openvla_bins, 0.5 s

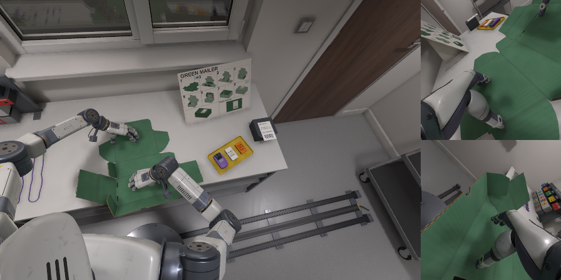R -300 213 964, -17 37 91, -95 18 -25, 96, tips 16 -12 123, 21 106 124, 6 104 126, -13 107 122, -28 104 102. L -451 6 1088, -7 55 83, -97 14 -18, 96, tips 15 12 123, 21 -101 126, 4 -107 125, -13 -107 121, -28 -104 102. Base. Camera 1793, 12 -43 -89

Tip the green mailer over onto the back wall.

176 130 110 99 146 178 255 128 128 128 128 128 128 128 128 128 128 128 128 128 128 128 127 131 134 128 128 128 255 128 128 128 128 128 128 128 128 128 128 128 128 128 128 128 128 128 128
